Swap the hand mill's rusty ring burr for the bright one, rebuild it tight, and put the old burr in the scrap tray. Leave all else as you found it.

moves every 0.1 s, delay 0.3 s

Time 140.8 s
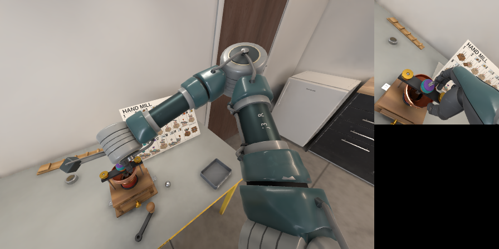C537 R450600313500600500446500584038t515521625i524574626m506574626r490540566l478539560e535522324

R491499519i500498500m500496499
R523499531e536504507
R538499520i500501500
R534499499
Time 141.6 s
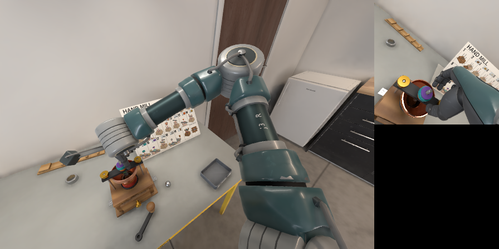C537 R448599316500600500446500584039t515519625i524573625m506573625r490540566l478539560e535523324

R491499518m501496499e504503502
R523499531e535504506
R538499520
R534500499t493503499
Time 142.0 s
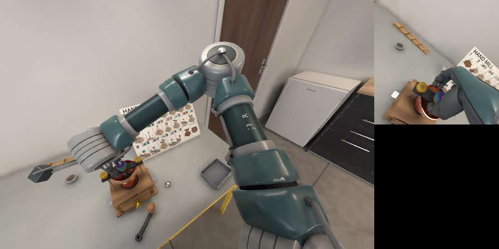C537 R438600310501600500445500584038t515521625i524574625m506574625r490540566l478539560e523522323

R508500478t495506499
R477500467t499501500i500501500
R462499477
R466500498i500495499
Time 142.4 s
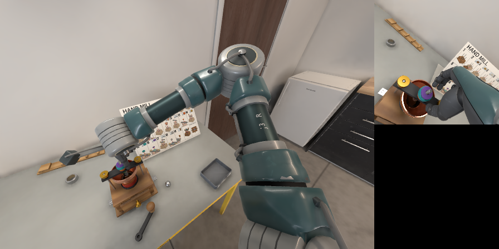C537 R448599316500600500446500584039t516519625i524573626m507573625r490540566l478539560e535523324

R492499519e504503502
R523500531e535504507
R537499520
R533500498
